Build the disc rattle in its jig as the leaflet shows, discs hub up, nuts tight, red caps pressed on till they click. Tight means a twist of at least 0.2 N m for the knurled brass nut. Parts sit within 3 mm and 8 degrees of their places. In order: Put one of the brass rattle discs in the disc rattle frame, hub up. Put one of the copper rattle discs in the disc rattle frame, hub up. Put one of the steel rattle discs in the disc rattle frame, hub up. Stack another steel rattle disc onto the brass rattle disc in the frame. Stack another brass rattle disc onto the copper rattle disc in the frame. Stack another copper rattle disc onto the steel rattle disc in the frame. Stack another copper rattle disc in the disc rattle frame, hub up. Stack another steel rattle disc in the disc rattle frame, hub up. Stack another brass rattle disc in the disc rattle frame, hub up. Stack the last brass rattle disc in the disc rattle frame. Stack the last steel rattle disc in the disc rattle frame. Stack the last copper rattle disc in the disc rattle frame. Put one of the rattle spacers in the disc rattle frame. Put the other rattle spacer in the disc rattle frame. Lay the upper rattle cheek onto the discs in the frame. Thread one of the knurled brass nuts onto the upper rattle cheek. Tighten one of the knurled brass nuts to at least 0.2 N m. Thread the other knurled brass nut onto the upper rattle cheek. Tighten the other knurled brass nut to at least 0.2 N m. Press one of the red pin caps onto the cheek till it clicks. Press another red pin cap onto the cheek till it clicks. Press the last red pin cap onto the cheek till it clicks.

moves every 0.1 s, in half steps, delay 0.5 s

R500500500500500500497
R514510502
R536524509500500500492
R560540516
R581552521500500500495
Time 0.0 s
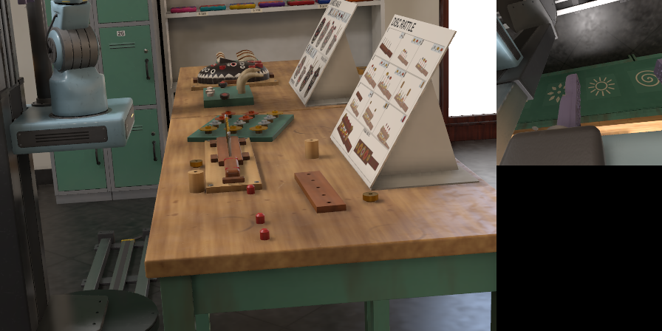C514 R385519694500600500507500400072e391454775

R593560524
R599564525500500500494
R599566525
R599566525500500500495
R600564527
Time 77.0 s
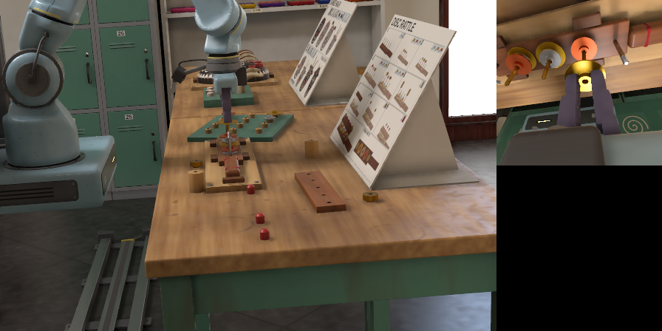C514 R486581658500600500507500400012e439464670

R500510500
R500506500
hold
hold
hold
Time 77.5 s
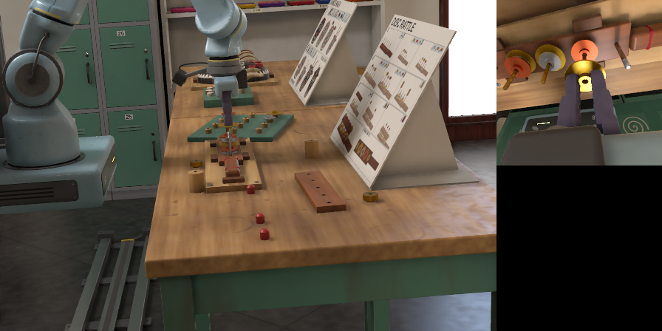C514 R486583658500600500507500400012e440465670

R500524500
R500546500
R502546499
R500530500
R500514500
R500506500
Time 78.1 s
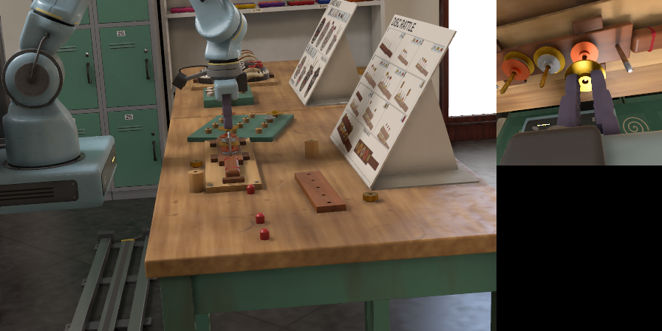C514 R486584658500600500507500400012e443466670

hold
hold
R500500500500500500510
R500500500500500500509
hold
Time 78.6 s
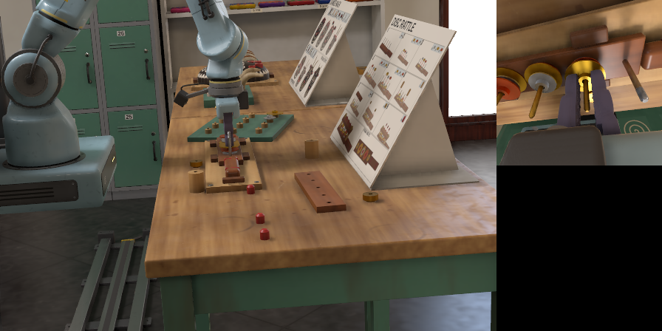C514 R486593658500600500507500400012e449470669

hold
hold
hold
R500472503
R500446507
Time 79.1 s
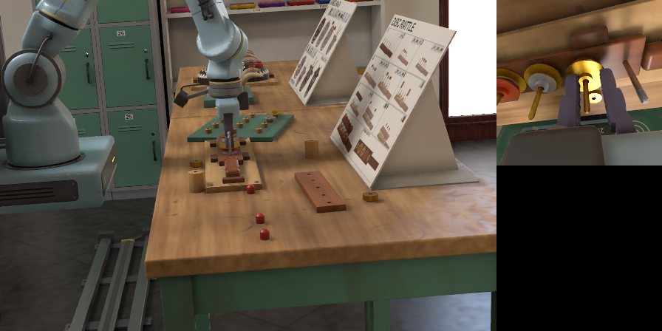C514 R486593658500600500507500400022e449470669

R500434514e449470522
R507440524
R514452551
R520468577
R528488601
R530504614
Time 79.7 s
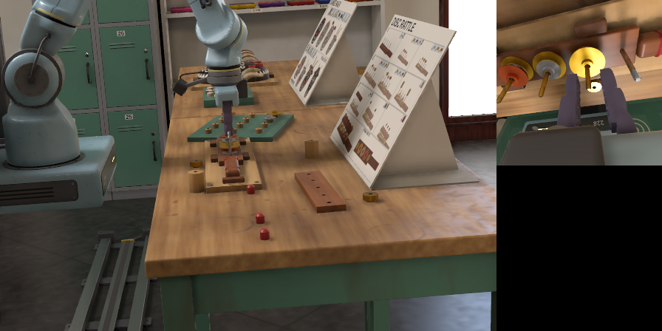C514 R486586659500600500507500400021e444467670

R530512618
R530516618
R529516620
R529516620
R530516618
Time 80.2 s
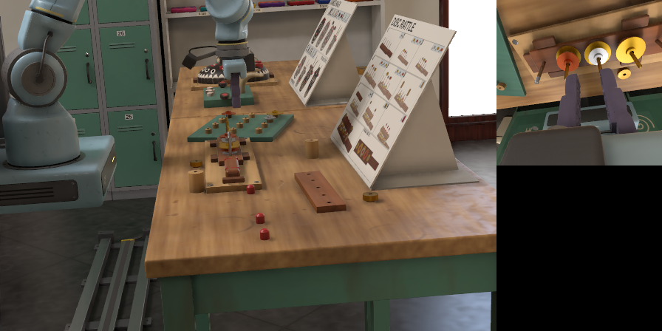C514 R491577678500600500507500400021e436464680

R532516617
R530516618
R530516621e514552571
R530518618
R529518617
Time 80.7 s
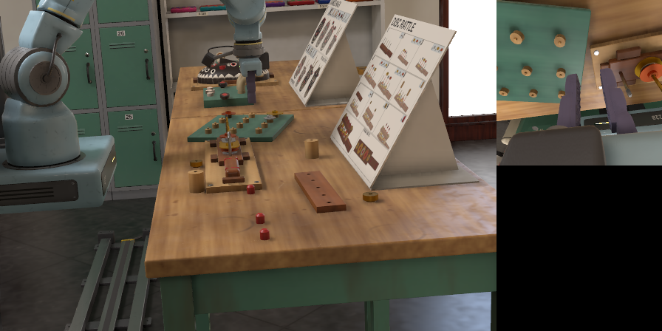C514 R500581714500600500507500400021e442474700

R528518605
R525520593
R517524562
R509526530
R504516509
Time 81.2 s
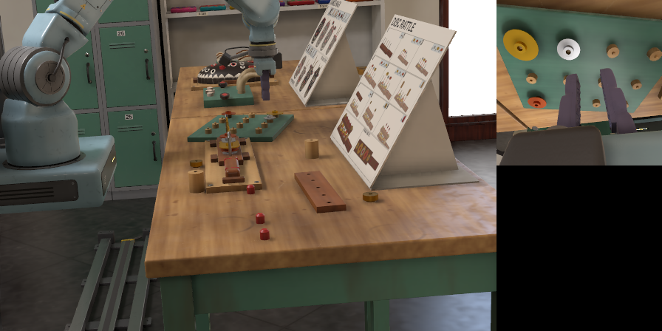C514 R508586746500600500507500400021e447488718

hold
R500500500
hold
R500502500
R499510498
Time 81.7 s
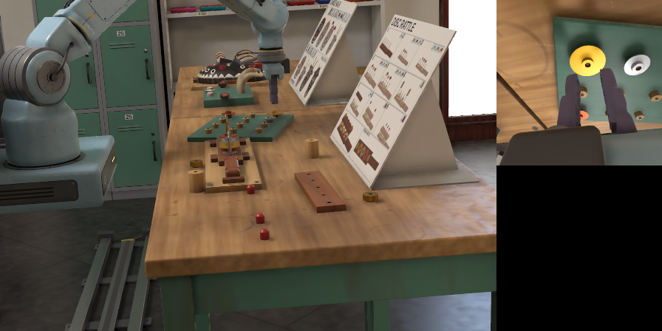C514 R511591760500600500507500400021e450498726

R500518497
R500522497
R499522496500500500496
R499516496
R501510494
hold
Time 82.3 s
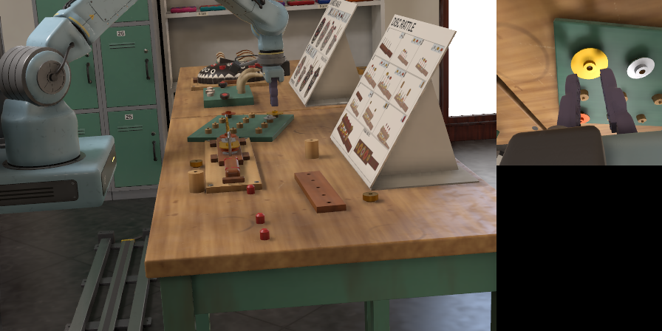C514 R511593760500600500507500400021e451500726

hold
R500500497500500500491
R500500497500500500491
R500500500500500500487
hold
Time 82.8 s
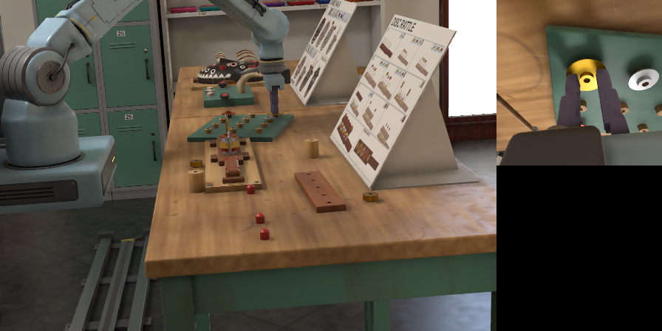C514 R511597759500600500507500400017e452501726

hold
hold
R499486496
R495470486
R484462457
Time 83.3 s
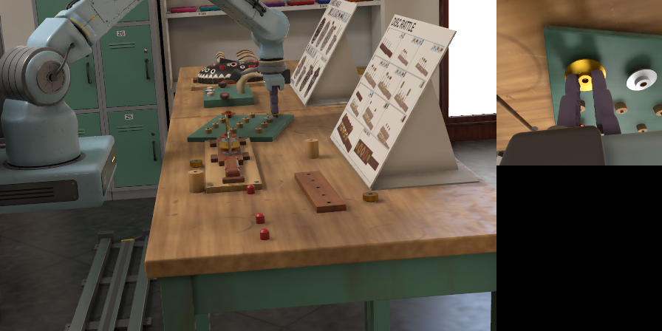C514 R511597759500600500507500400012e452501726

R474464425
R466470401
R460476389
R457480381
R457480381
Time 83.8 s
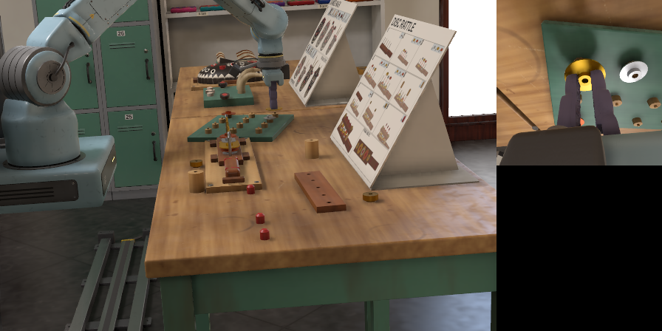C514 R510592755500600500507500400012e449495723

R458480383
R458480383e473454441
R458482383
R458482385
R460484386
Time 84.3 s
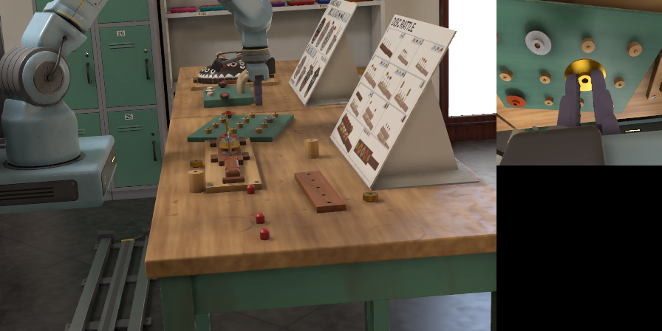C514 R500586728500600500507500400012e445481710

R462490395
R474502425
R485510454
R494508482
hold
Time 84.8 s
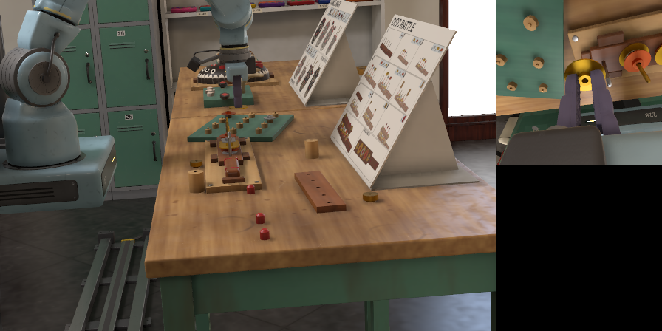C514 R488580694500600500507500400012e436466689

R500500500
hold
hold
R499506498
R499510498
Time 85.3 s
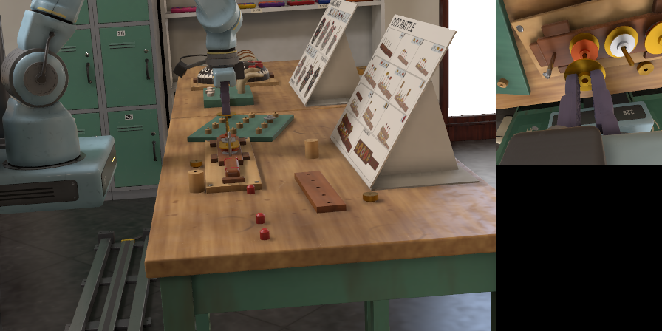C514 R484581682500600500507500400012e436464683

R499512498
R500512500
hold
hold
hold
R500520500
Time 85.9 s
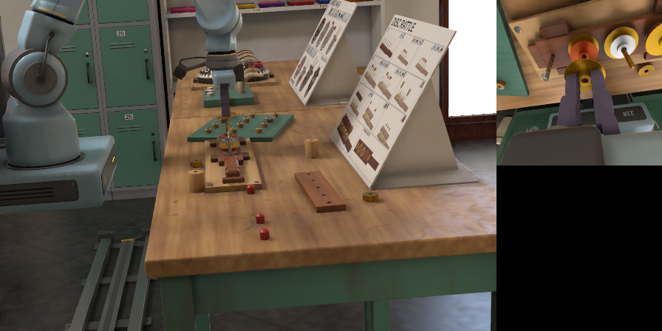C514 R484583682500600500507500400012e437465683

R502538499
R502538499
R500524500
R498510501
hold
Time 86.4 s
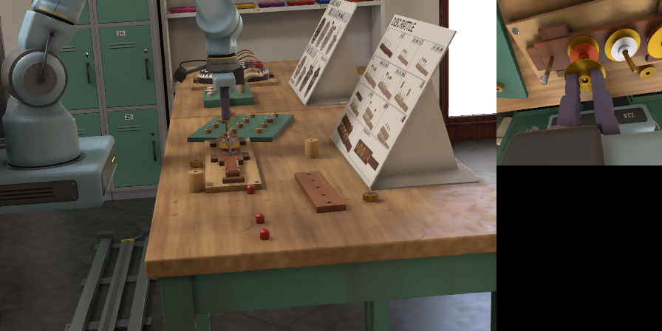C514 R484586682500600500507500400012e439466683

hold
R500500500
R500500500500500500510
R500500500500500500509
hold
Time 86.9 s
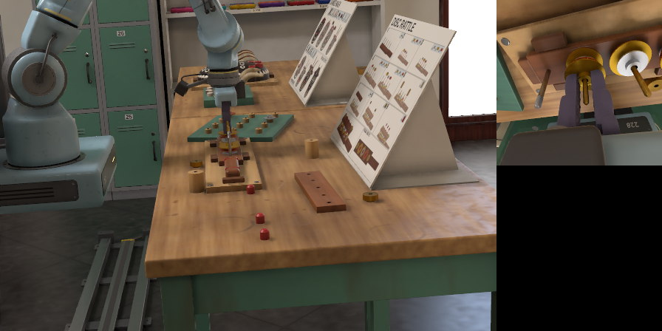C514 R484591682500600500507500400012e444469684

hold
hold
hold
R500474503
R500448507
R504440517
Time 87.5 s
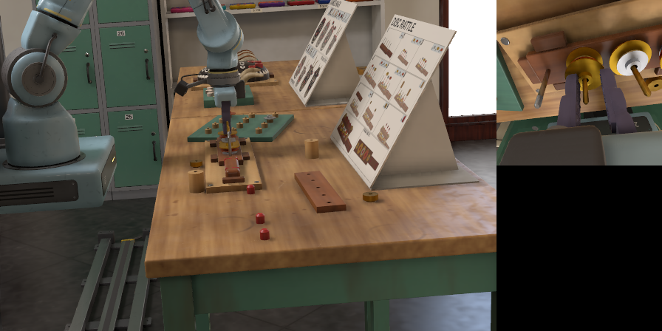C514 R484591682500600500507500400021e444469684

R512448531
R523464560
R533482584
R541504603
R543516612
R544524616
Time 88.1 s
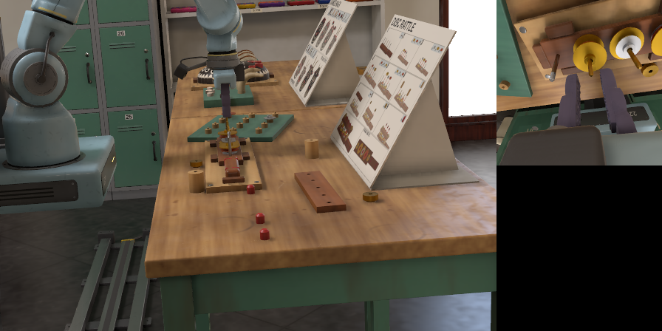C514 R485580686500600500507500400021e435464684

R544526614
R544526614e527554572
R543524612
R538526605
R534528589
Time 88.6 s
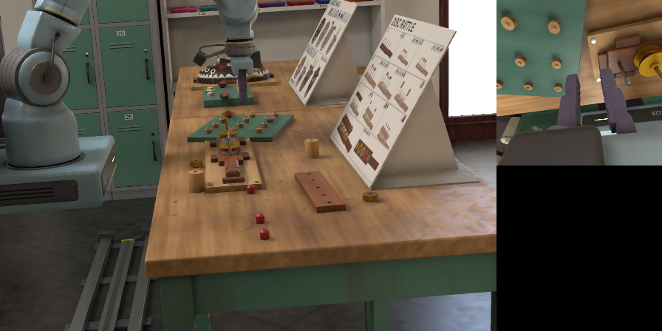C514 R496580713500600500507500400021e440472699

R525530559
R512528531
R504518509
hold
R502500499
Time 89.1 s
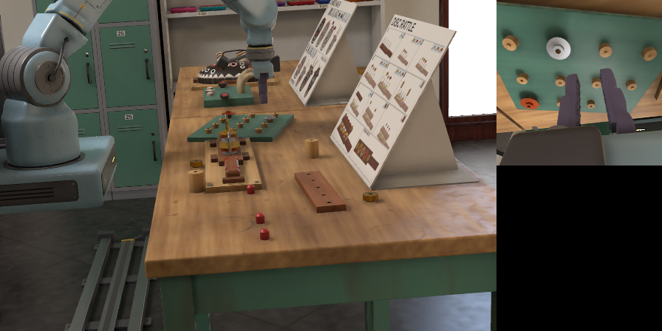C514 R506588742500600500507500400021e447487716

hold
hold
R500508500
R499516498
R500520497
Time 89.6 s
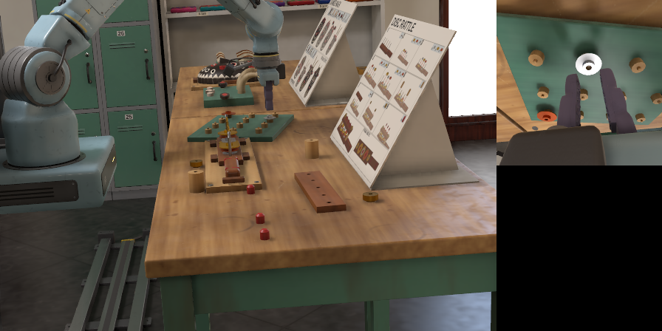C514 R508592746500600500507500400021e449491719

R500518497500500500496
R500516497
R499510496
R499504496
hold
hold
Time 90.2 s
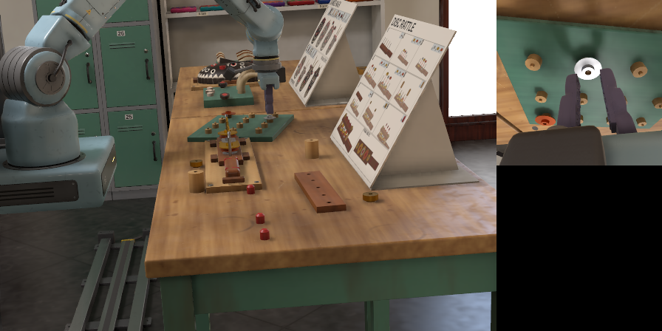C514 R508595745500600500507500400021e450493720

R500500500500500500483
hold
hold
hold
hold
hold
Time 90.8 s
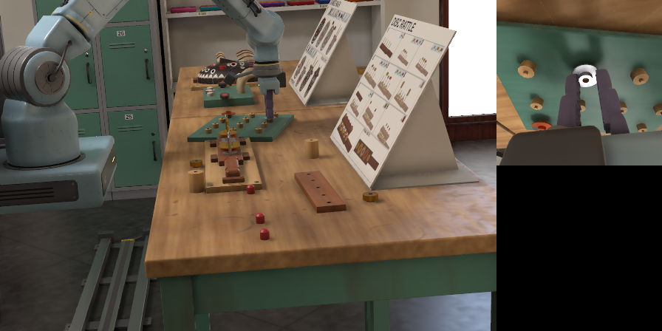C514 R508597745500600500507500400017e451493720

hold
hold
R500488493
R494474482
R485468452
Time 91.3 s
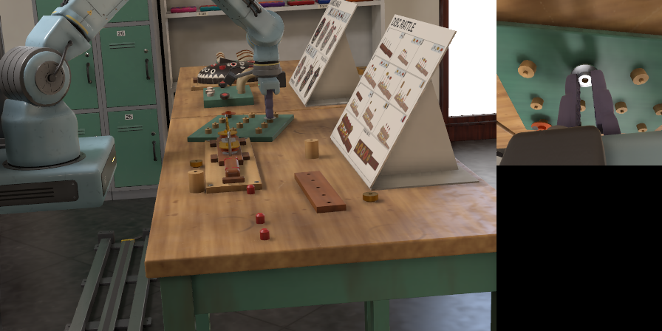C514 R508597745500600500507500400012e451493720

R477470423
R470472399
R466472390
R464472383
R464472383
R462474385
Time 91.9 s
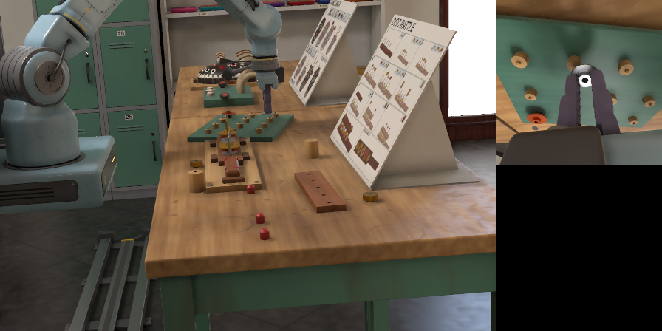C514 R506592737500600500507500400012e448485713

R464474383
R464474383
R465476385
R466484394
R471494408
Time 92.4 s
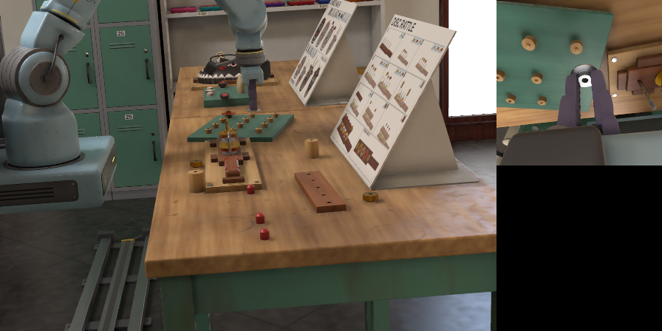C514 R496584707500600500507500400012e442471694

R481508440e499496478
R488518467
R496516488
hold
hold
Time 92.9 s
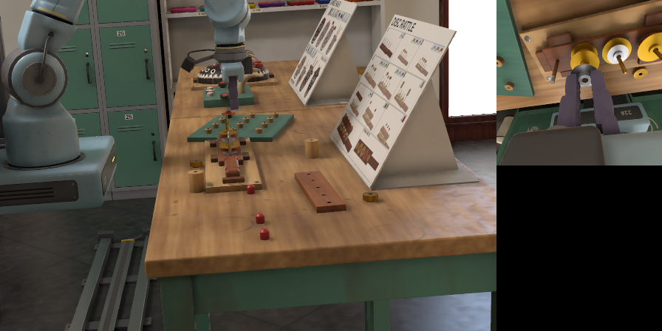C514 R487578677500600500507500400012e436463678

hold
R500506500
R500512500
R500514500
R500512500
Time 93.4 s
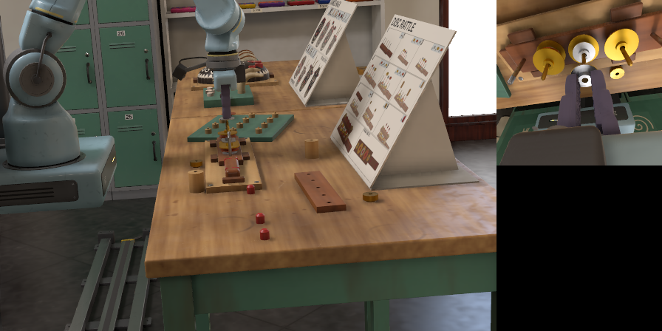C514 R485581670500600500507500400012e437464677

hold
hold
hold
R500520500
R500540500
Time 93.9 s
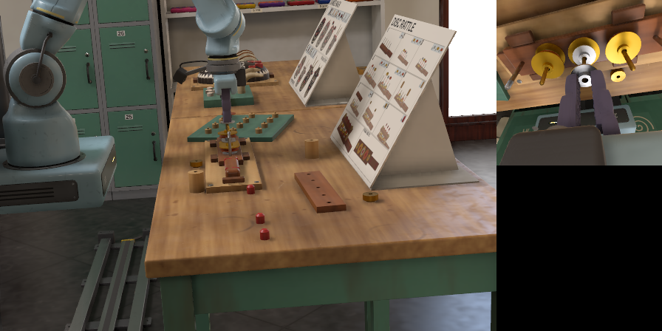C514 R485584670500600500507500400012e439465677

R502538499
R500524500
hold
R500504500
hold
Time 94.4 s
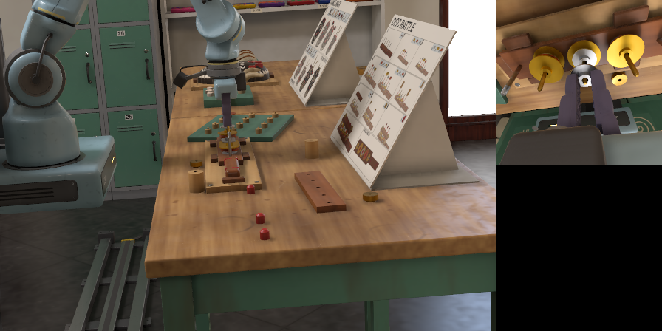C514 R485588670500600500507500400012e443467677

hold
R500502500500500500510
R500502500500500500509
hold
hold
hold
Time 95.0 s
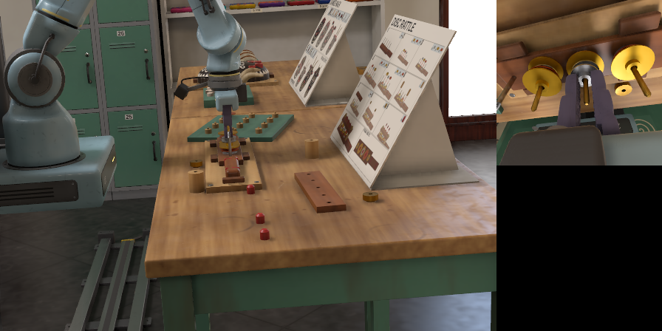C514 R485591670500600500507500400012e445469677

hold
R500472503
R500446507
R498438518
R500446534
R499462567
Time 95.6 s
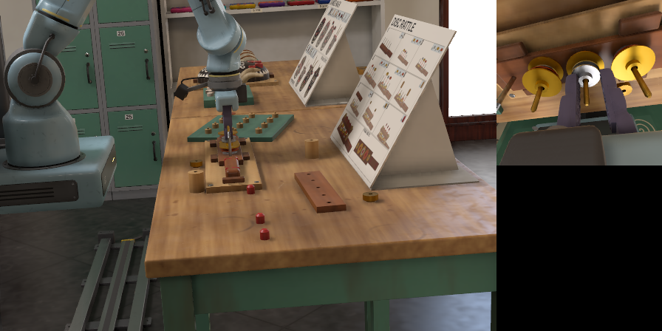C514 R485591670500600500507500400021e446469677

R497478596
R496496616
R498510622
R497516627
R498518624
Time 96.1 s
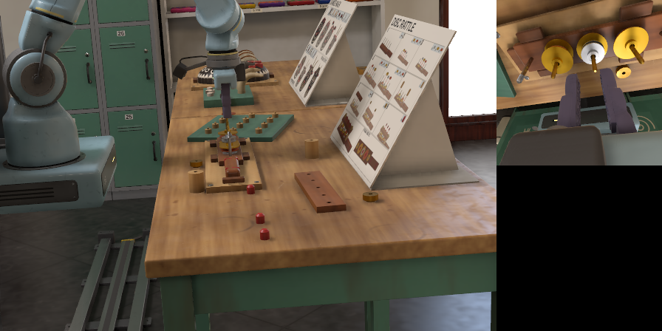C514 R485578676500600500507500400021e434463680

R497518623
R498518624e497530576
R497518627
R496518626
R498518624
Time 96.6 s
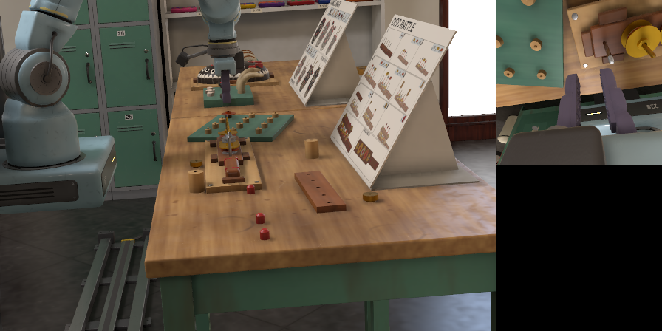C514 R484579705500600500507500400021e432465693

R497518620
R497520613
R496522598
R498526566
R500526534
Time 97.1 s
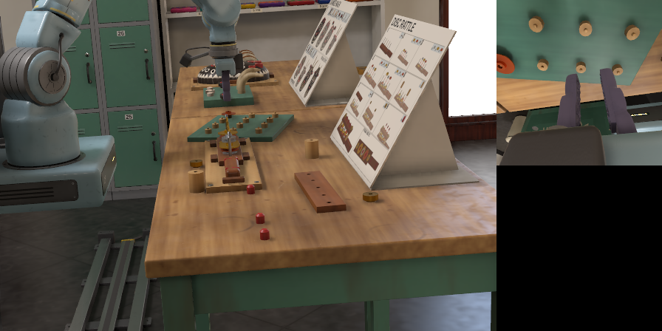C514 R483584742500600500507500400021e432476716

R501516512
hold
hold
hold
R502510499
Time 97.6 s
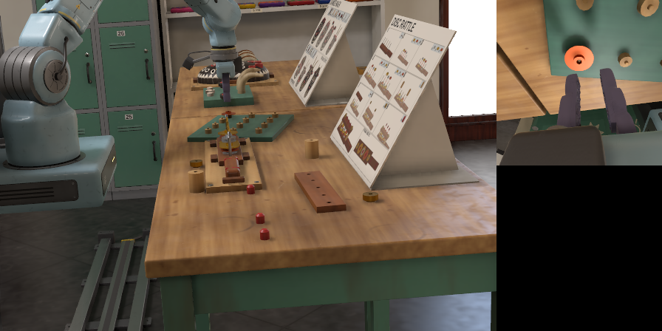C514 R482590766500600500507500400021e432487729

R502518499
R502522499
R502520496500500500496
R501518494
R501512494
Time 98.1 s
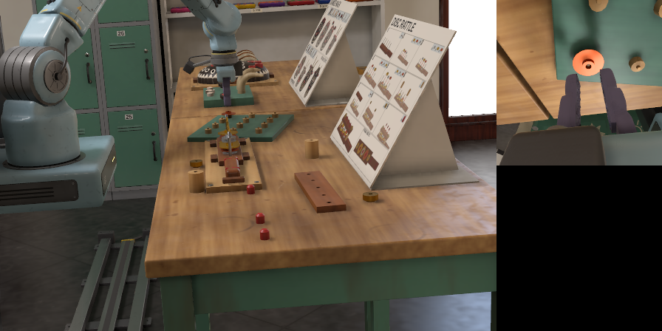C514 R482592767500600500507500400021e433488729

hold
hold
R500502500500500500492
R500502500500500500492
R500502500500500500487
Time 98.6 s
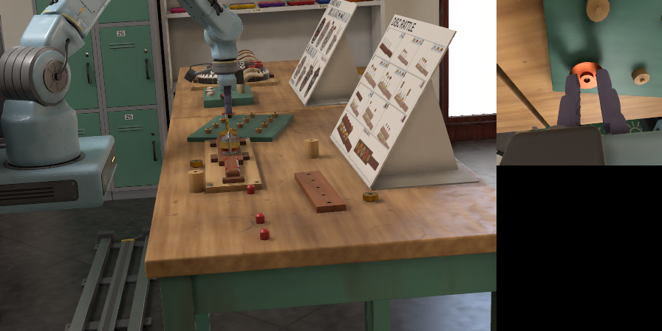C514 R482597766500600500507500400017e435490730

hold
hold
hold
R500478497
R500456490
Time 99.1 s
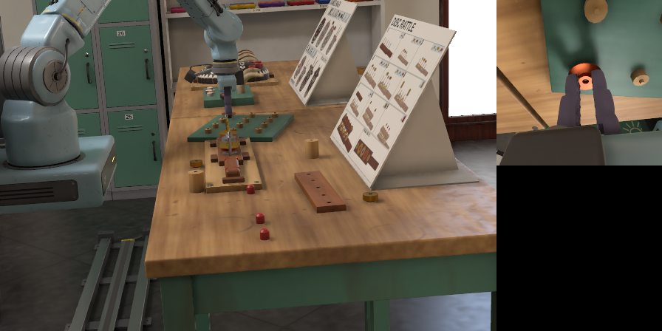C514 R482597766500600500507500400012e435490730

R500444466
R501446440
R504456409
R502472386
R504484374
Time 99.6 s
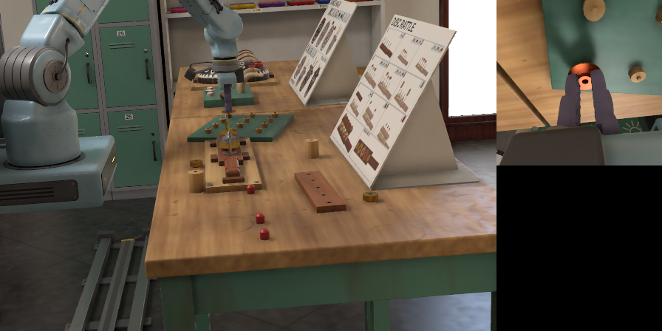C514 R482592765500600500507500400012e433487728

R504490372
R503494373
R503494370
R504492372e501476440
R504492372
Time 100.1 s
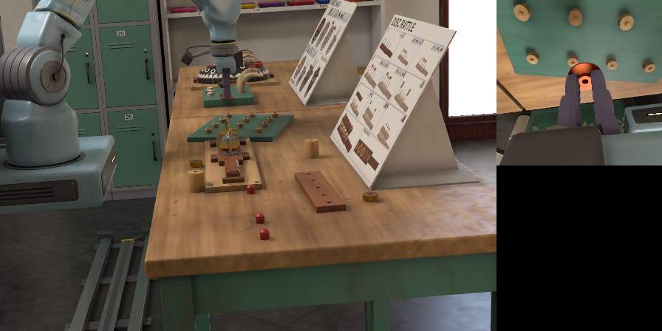C514 R483583743500600500507500400012e432476716

R503494373
R503494370
R503494370
R503494373
R503496377
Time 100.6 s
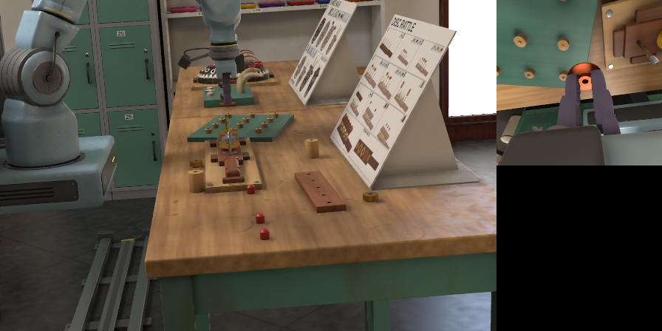C514 R484581705500600500507500400012e434466694

R503500387
R502508417
R501514450
R500510480
hold
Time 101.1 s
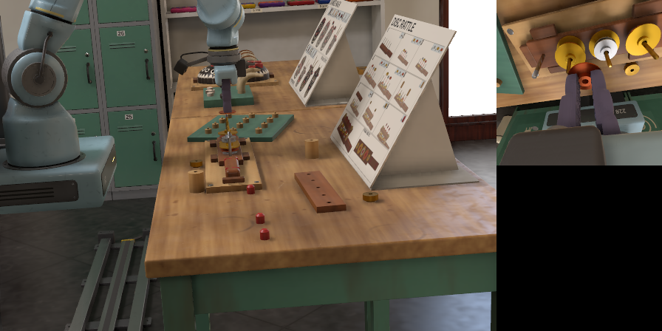C514 R485579674500600500507500400012e435463680

hold
hold
R500500500
R500504500
R500510500
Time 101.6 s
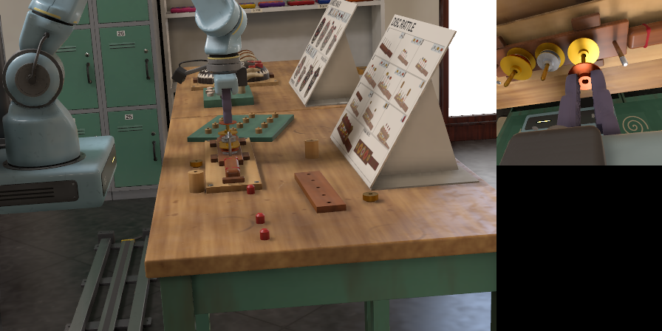C514 R486581658500600500507500400012e439464670

R500512500
R500512500
R500510500
hold
hold
hold
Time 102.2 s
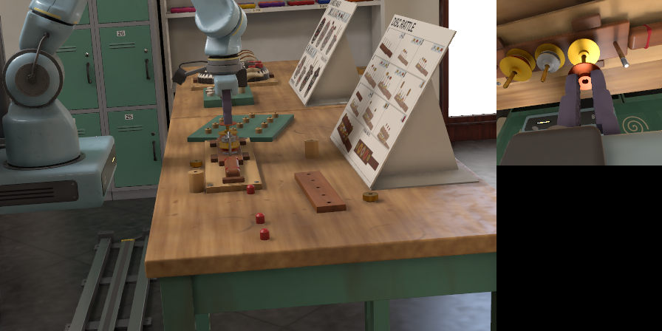C514 R486582658500600500507500400012e440465670

R500520500
R500538500
R500538500
R501522502
R500510500
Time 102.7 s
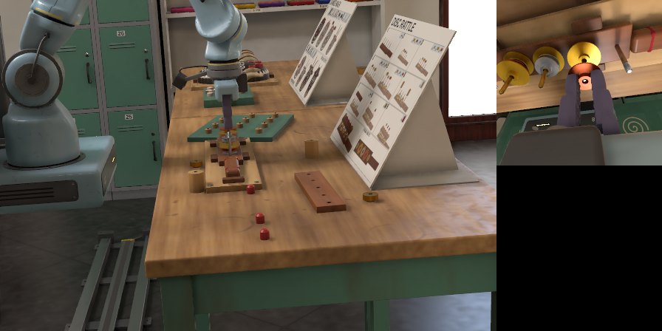C514 R486584658500600500507500400012e441466670

R500504500
hold
hold
R500500500500500500510
R500500500500500500509
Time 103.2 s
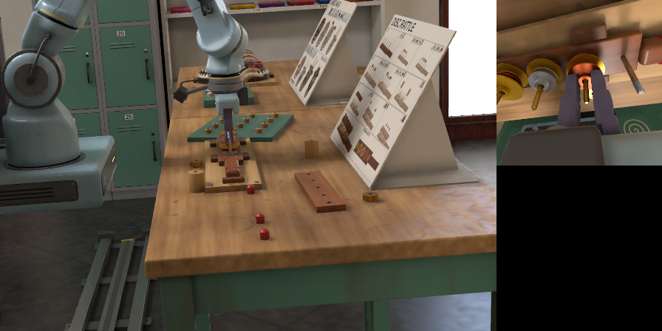C514 R486591658500600500507500400012e447469669

hold
hold
hold
hold
R500478503
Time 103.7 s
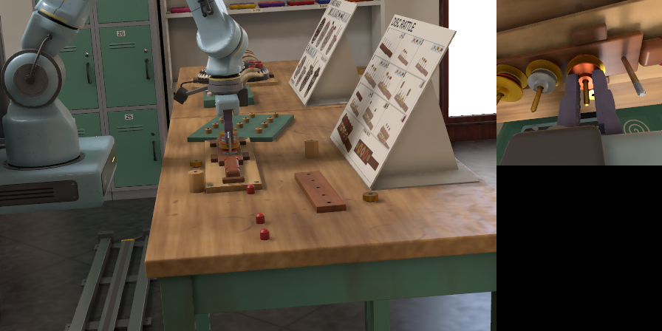C514 R486591658500600500507500400021e447469669

R502458506
R515460507
R537476508500500500507
R569488510
R595492516500500500510
R613496520
R616498521500500500505e561548523
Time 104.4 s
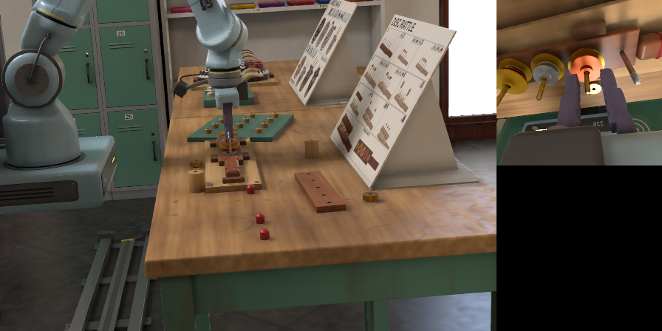C514 R486586659500600500507500400021e442466671

R609500518
R593506517
R560516509
R531522505
R510514503
